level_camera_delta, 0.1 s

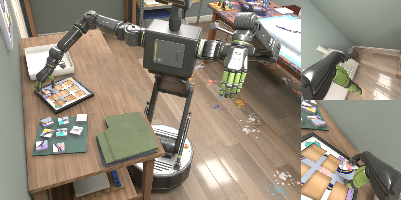R -556 1034 1277, 1 100 -1, -72 0 -70, 57, tips 15 11 124, 23 83 126, 6 83 125, -10 42 60, -22 41 54. L 304 576 786, 0 100 0, 30 0 95, 96, tips 15 12 123, 21 -106 124, 4 -106 125, -13 -107 122, -28 -104 102. Base. Camera 1871, 4 65 76, 100 -6 0

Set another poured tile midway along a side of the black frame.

R501485500500500500501t500500500i500500500m500500500r500498504l501498504 L500500500 B500500500
